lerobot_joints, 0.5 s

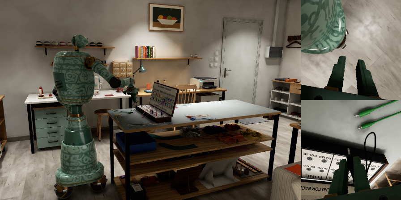R joints -14 62 2 119 73 -82 48, 375 -418 938, 37 1 -93, -4 100 -1, 11. L joints -13 10 -16 59 27 -60 27, 105 260 555, -19 0 -98, -1 100 0, 20. Torso joints 419. Base. Camera -1311 -1936 1404, 77 60 -20, 62 -79 1
{"right_j1.pos": -14.0, "right_j2.pos": 62.3, "right_j3.pos": 1.8, "right_j4.pos": 119.5, "right_j5.pos": 72.6, "right_j6.pos": -81.5, "right_j7.pos": 47.8, "right_grip.pos": 10, "left_j1.pos": -12.9, "left_j2.pos": 10.5, "left_j3.pos": -15.7, "left_j4.pos": 59.3, "left_j5.pos": 27.0, "left_j6.pos": -60.1, "left_j7.pos": 26.6, "left_grip.pos": 18, "t1.pos": 419.2, "forward.pos": 0.0, "left.pos": 0.0, "turn_left.pos": 0.0}

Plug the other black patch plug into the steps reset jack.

{"right_j1.pos": -9.7, "right_j2.pos": 41.5, "right_j3.pos": 2.1, "right_j4.pos": 114.9, "right_j5.pos": 33.5, "right_j6.pos": -73.3, "right_j7.pos": 61.9, "right_grip.pos": 0, "left_j1.pos": -12.8, "left_j2.pos": 10.4, "left_j3.pos": -15.8, "left_j4.pos": 59.0, "left_j5.pos": 27.0, "left_j6.pos": -60.0, "left_j7.pos": 26.5, "left_grip.pos": 18, "t1.pos": 419.6, "forward.pos": 0.0, "left.pos": 0.0, "turn_left.pos": 0.0}
